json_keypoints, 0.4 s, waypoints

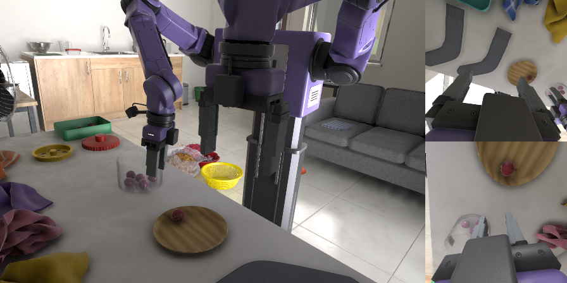R 481 -81 898, 6 -8 -99, 93 37 2, 39. L 625 240 1074, 0 0 -100, 0 -100 0, 94. Base. Camera 963 430 1234, -77 -54 -35, -58 81 5
{"right": {"points": [473.9, -70.9, 1017.6, 453.6, -91.5, 897.5, 508.2, -69.9, 898.9]}, "left": {"points": [625.1, 239.9, 1193.8, 625.1, 183.0, 1073.8, 625.1, 297.0, 1073.9]}, "base": [0.0, 0.0, 0.000]}

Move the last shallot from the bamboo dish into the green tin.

{"right": {"points": [482.0, -27.0, 1005.8, 472.1, -63.5, 888.2, 503.0, -13.7, 884.8]}, "left": {"points": [625.1, 240.2, 1193.8, 625.1, 183.2, 1073.8, 625.1, 297.2, 1073.8]}}
